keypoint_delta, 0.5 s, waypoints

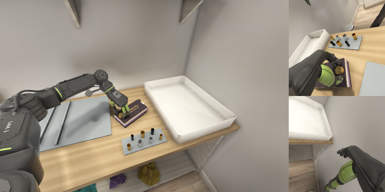R 418 303 125, 0 100 0, 39 0 92, 96, tips 15 -12 123, 21 106 124, 4 106 125, -13 107 122, -28 104 102. L -133 475 455, 0 100 -2, -91 1 41, 31, tips 14 -24 124, 24 -70 126, 6 -69 125, -10 -43 56, -22 -41 51. Base. Camera 546, 0 61 79, 100 0 0

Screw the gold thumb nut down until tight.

R500500500 L498499496502500457506499552t501501500i499498499m500498500r500502507l500502507 B500500500
